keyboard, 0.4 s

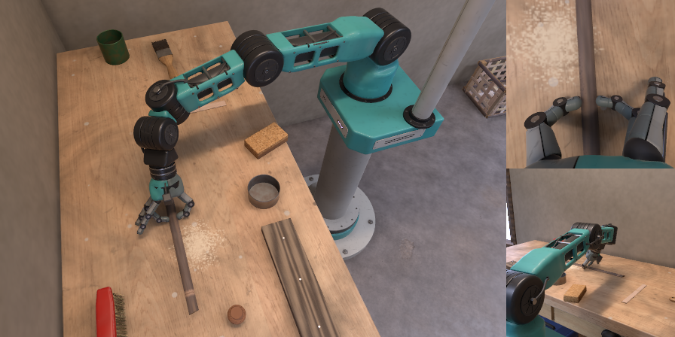R -200 807 412, 6 87 -49, -95 -11 -30, 17, tips 0 -19 108, 19 77 116, 0 13 109, -19 80 114. Camera 811, 0 82 58, 100 0 0

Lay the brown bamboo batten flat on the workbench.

> r18 w47 q6 j1 x15 index 0 -4 2
